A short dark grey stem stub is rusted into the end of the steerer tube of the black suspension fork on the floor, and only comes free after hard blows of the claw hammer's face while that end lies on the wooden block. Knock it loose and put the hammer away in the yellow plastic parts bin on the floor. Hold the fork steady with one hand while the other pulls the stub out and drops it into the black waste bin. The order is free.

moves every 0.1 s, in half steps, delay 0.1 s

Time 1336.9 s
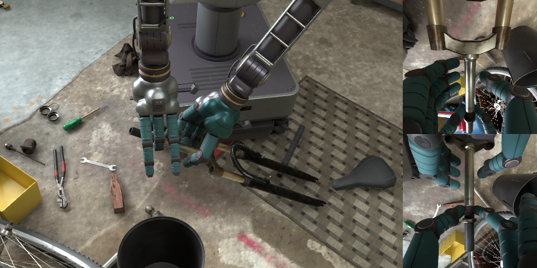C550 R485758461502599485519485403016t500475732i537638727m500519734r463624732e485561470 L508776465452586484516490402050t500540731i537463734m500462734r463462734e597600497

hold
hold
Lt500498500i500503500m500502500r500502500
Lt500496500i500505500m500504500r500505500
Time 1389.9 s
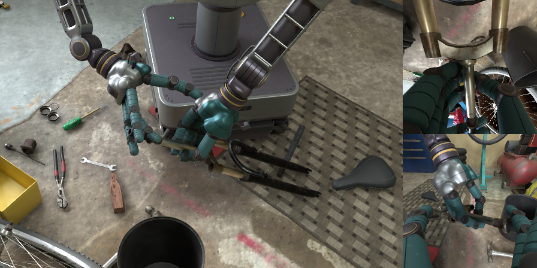C550 R497747477581527448447499415196t500384732i537665706m500608736r463664706e397638588 L508776464451586482518490402000t500512731i537494734m500489735r463498732e597602498

Rm500522491
Rm500523490
Rm500524490
Rm500524489r500491508
R488502497497498518500
R484500498m500524489
R482500497498498521500m500525488
R481500499m500526488
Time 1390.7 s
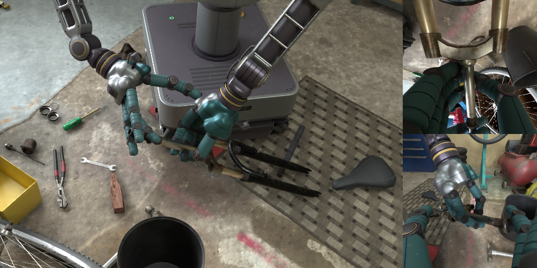C550 R497747477581527449447498415196t500385732i537665706m500609736r463665705e396638588 L508776464451586482518490402000t500512731i537494735m500489735r463498732e597602498

R482500497496500520500m500527487r500489509
R482500497496500520500m500528487
R482500497m500529486r500490509
Rm500530486
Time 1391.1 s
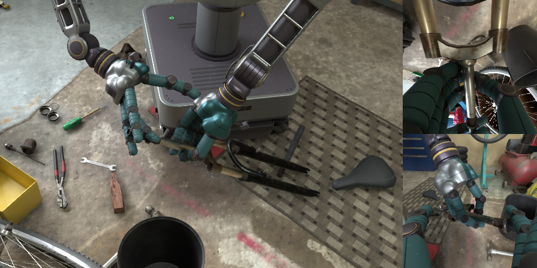C550 R496747477582528450448499415195t500384732i537665706m500608736r463663707e395637587 L507776464451586482518490402000t500512731i537494735m500489735r463498732e596602498

Rm500531485r500491508
Rm500532485r500492507
Rm500533484r500492507
Rm500535484
Rm500536483
R484500496495502522500m500537482
R480500496495502524500m500537482
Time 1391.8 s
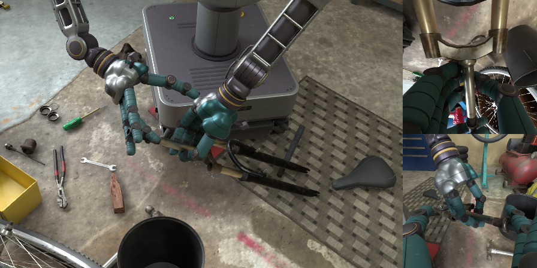C550 R496747477582529450448499414195t500385732i537665706m500607737r463668703e395636586 L507776464451586482518490402000t500512731i537494735m500489735r463498732e596602498

R477500497495502524500m500538481r500490508
R474500496494502526500m500539481
R474500496m500540480r500489509
R474498494494502526500m500542479r500489510
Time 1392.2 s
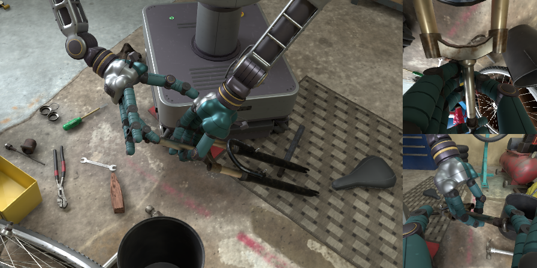C550 R495747477582530451449498414194t500385732i537665706m500607737r463668703e394635586 L507776464451585482518490402000t500512731i537494735m500489735r463498732e596602498

R476500495m500543478r500488510
R476500495494504526500m500545477r500488510
Rm500546476r500488509
R478500495m500547475r500489509
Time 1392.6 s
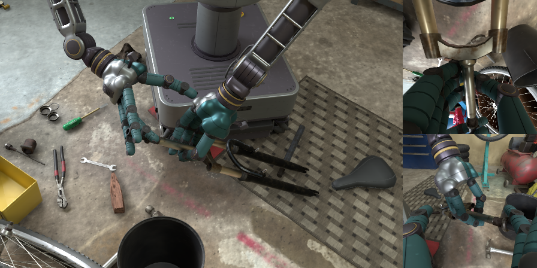C550 R494747477582530452450498413193t500385732i537665706m500606737r463667704e394634584 L507776464451585482518490402000t500512731i537494735m500489735r463498732e596601497

Rm500548475r500490508
Rm500549474r500491507
Rm500550473r500491506
Rm500551472r500492506
R474500494r500496502
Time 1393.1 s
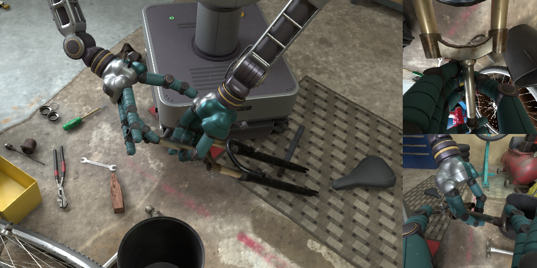C550 R495747478582530452450498413197t500385732i537665706m500610736r463665706e393634584 L506776464451585482518490402000t500512731i537494735m500489735r463498732e596601497

R469498492493506527500r500491505
R467498491r500492505
R467498491491508527500r500491506
R466498493m500543475r500496503
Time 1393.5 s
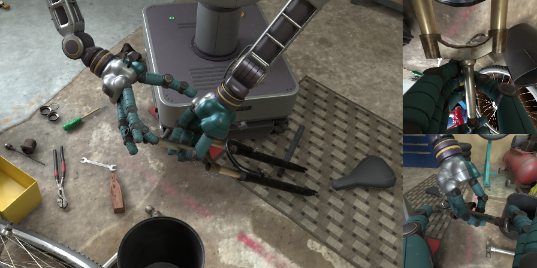C550 R494747478583532454452498412200t500384732i537665706m500613735r463660708e393633582 L506775463451585482518490402000t500512731i537494735m500489735r463498732e595601497

R467498491491510527500m500544475
R467498491r500497503
hold
hold
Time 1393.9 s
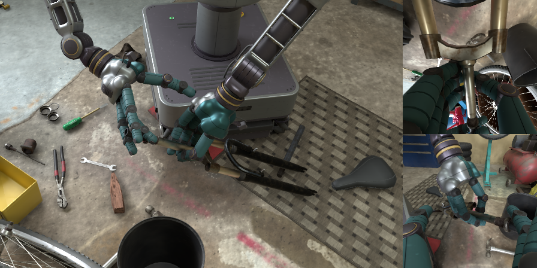C550 R494746478583532454452498412200t500384732i537665706m500613735r463661707e392632582 L505775463451585482518490402000t500512731i537494735m500489735r463498732e595601497

Rm500544476r500495505
Rm500543476
Rr500494507
Rr500494506
R467498491490510529500m500540477
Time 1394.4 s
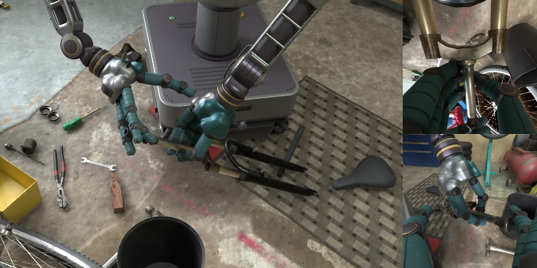C550 R494747478583533455453498412202t500384732i537665706m500615734r463667704e392632581 L505775463451585482518490402000t500512731i537494735m500489735r463498732e595601497

R465500490490510530500m500540477r500491508
R464500492490510530500m500539477r500492508
R463500491489510532500
R461500490489510532500m500540477r500491508
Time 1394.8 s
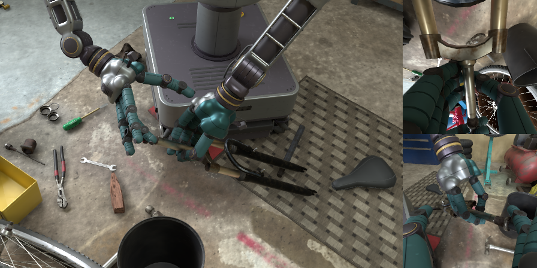C550 R493747478582535455453497412200t500384732i537665706m500613735r463667704e391630581 L505775463451585482518490402000t500512731i537494735m500489735r463498732e595601497

R461500490489510532500r500491508
hold
R464500494r500491508
Rr500491508
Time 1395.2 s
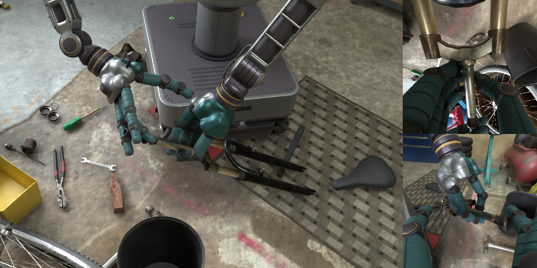C550 R492747477582536455453496412198t500384732i537665706m500611736r463665706e390629580 L505775463451585482518490402000t500512731i537494735m500489735r463498732e595601497

Rm500544476
Rr500491508
Rm500545475
Rr500491508
R467494495m500546474
R466492495m500547474r500490509
R462490493r500490508
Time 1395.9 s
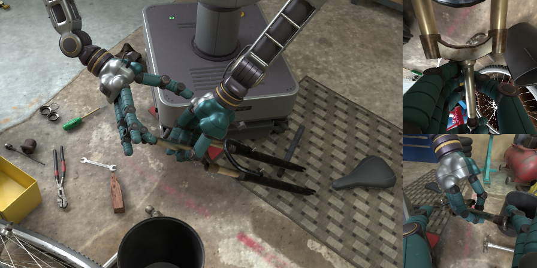C550 R492748477582536455453496412197t500385732i537665706m500609736r463665706e391630581 L505775463451585482518490402000t500512731i537494735m500489735r463498732e595602497

R461490495489510528500m500548473r500491508
R461490495r500493507
R463490496r500491508
R462490493r500493506
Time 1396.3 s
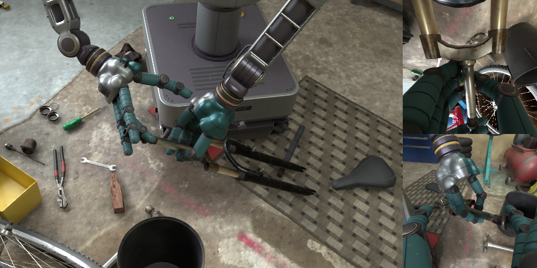C550 R491747477582536455453496412194t500385732i537665706m500606737r463663708e390629580 L505775463451585482518490402000t500512731i537494735m500489735r463498732e595601497

R462490493r500493506
Rm500552472r500493505
hold
Rm500552471r500495504
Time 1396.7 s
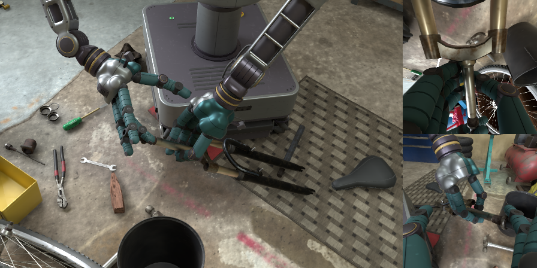C550 R491747477582536456454497411194t500385732i537665706m500607737r463660710e390628579 L504775463451585482519490402000t500512731i537493735m500489735r463498732e594601497

R465490496
Rr500497502
Rr500499501
R465488496r500500499
R461486495r500499500
R459484494m500552471r500501499
